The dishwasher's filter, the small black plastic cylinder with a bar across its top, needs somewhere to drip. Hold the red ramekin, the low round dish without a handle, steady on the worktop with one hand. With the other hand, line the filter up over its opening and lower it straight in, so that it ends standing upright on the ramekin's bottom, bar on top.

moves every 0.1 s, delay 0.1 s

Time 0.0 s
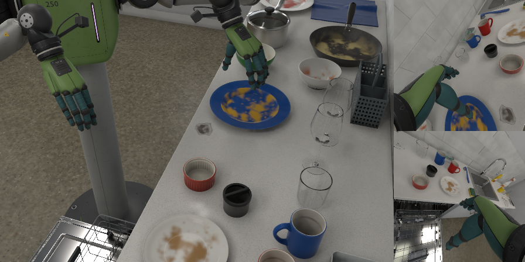C541 R430655444500600500564500423096t515488623i521606624m504606625r487607622l472604602e339647457 L530659487500600499437500578096t515512623i521394624m504394625r487393622l472396602e544639582

hold
Lm500502500
Li498500500m500519499r500511501l500502501
Li496500500m500544485r500542494l502524507
Li495500500m502555462r502563467l506554496
Lm502540457r503550448l507560468
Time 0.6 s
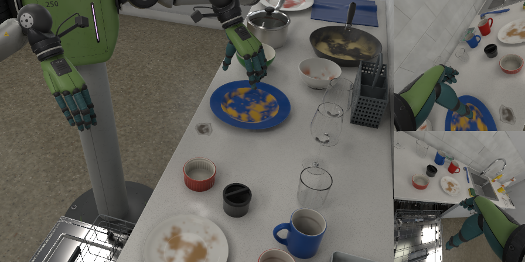C541 R430655444500600500564500423096t515488623i521606624m504606625r487607622l472604602e339647457 L530659487500600499437501578079t515512623i517394624m504440608r488438613l474424609e544639582

Li498500500m502517470l505538455
Ll501511465
Lm500501494l500500486
Li500501500m500500495r500499495l500499494
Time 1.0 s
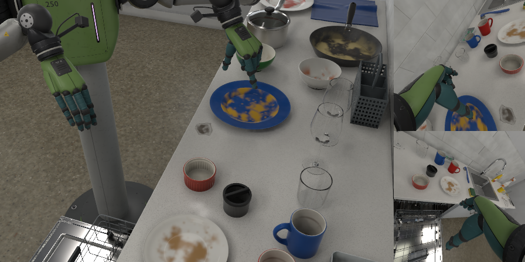C541 R430655444500600500564500423096t515488623i521606624m504606625r487607622l472604602e339647457 L530659487500600499437501578071t515512623i515395624m506457578r490461570l478462563e544639582

R503502499501501499500 L501501496500500501500t500494501i500506501
R509505499502502496500 L502502489499501502500t500489501i500511501
R516509498503504493500 L504503481498503504500t500488501i500514501
R521512497504506491500 L506504474497503505500t500487500i500514500
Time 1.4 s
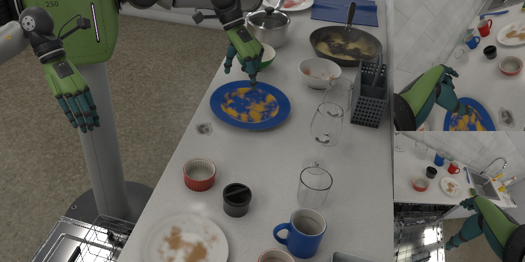C541 R434657443505600503561499421096t515488623i521606624m504606625r487607622l472604602e341650457 L531660482497600498438500579055t515502624i515407625m506457574r490460566l478461560e544646577

R524514496504507490500 L506505469496504505500t500488500i500513500
R525515495504507489500 L506506468496504506500t500487500i500513500
R525515497504507489500 L506506469496504506500t500487500i500512500
R525515497505506489500 L506506470496504506500t500489500i500512500
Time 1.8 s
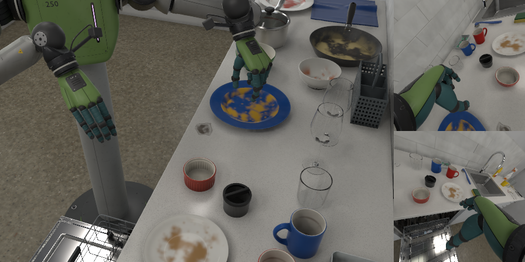C541 R446664442521597508552496415096t515488623i521606624m504606625r487607622l472604602e346658459 L533662469487599493443499582031t515486624i515423625m506457574r490460566l478461560e543656565

R525516497505506489500 L506507469496503506500t500491500i500512500
R524516497504507489500 L506508469496503505500t500491500i500504500
R524516497504507489500 L505508469496504505500t500491500i500505500
R524516497505507489500 L505508470496504506500t500499499i500504499
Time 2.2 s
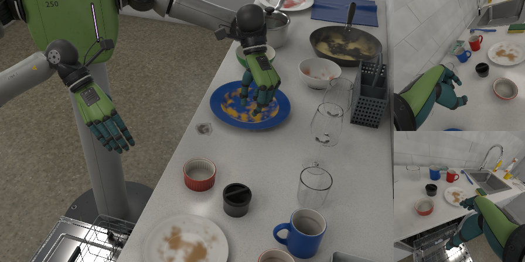C541 R457670441537592512543494410096t515488623i521606624m504606625r487607622l472604602e351666462 L535665455478597489448498586015t515475624i516433625m506457574r490460566l478461560e540661555

R524517497505507489500 L505509469496503506500t500495499i500510498m500500498r500500498l501499498
R524518498504507489500 L505509469496503506500t500497500i500501500m500499500r499500500l500499500
R524518498504507489500e511518510 L504510470496504505500t500496500i500501500r500500499l500499500
R524518498505507489500 L503512470496504505500t500501501i500497501m500500501r500500501l500500501
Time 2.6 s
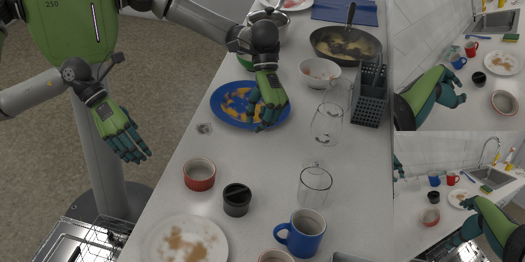C541 R468678440553584514532495406096t515488623i521606624m504606625r487607622l472604602e357675466 L537669441468594485453498589009t515471624i516437625m506456574r490460566l478460559e536665544

R523518498505507489500 L503513471496503506500t500499500i500501500
R523519499504507489500 L502515472496503506500t500494499i500506499m500500498r500500499l501500499
R523521500504507489500 L501517473496503506500t500499500i499499500m500500501r500500501l501500500
R521521500504507489500 L499520475496503506500m500500501r500500501
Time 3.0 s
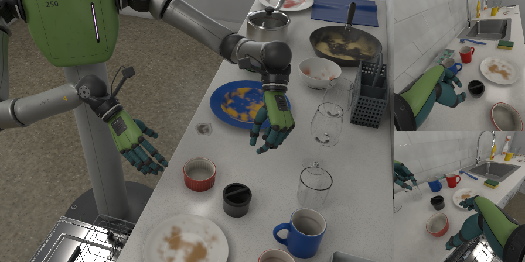C541 R479685439567573513522497402096t515488623i521606624m504606625r487607622l472604602e363684473 L537675429459590483458499591004t515468624i516440624m506456573r490460565l479461559e531668535

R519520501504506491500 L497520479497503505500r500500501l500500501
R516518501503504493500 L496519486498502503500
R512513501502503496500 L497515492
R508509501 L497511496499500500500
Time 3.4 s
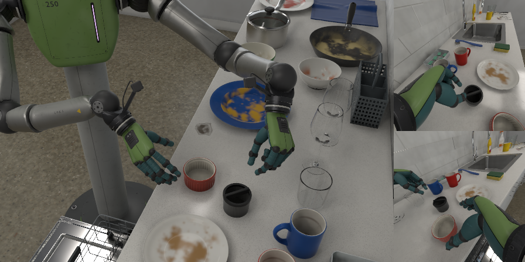C541 R487692439575565512515500401096t515488623i521606624m504606625r487607622l472604602e368690479 L536683422454587481461499592008t515470624i515436625m506456574r490460567l479461560e527670530

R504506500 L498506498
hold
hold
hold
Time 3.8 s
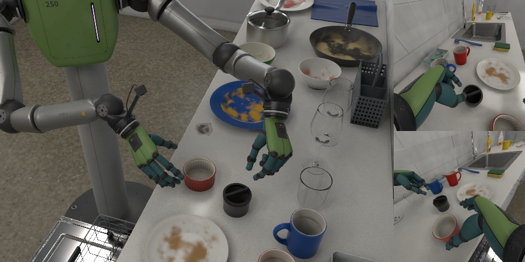C541 R488694439575565511515500401096t515488623i521606624m504606625r487607622l472604602e369690479 L535684421454587481461500592009t515470624i515436625m506456574r490460567l479461560e526671530

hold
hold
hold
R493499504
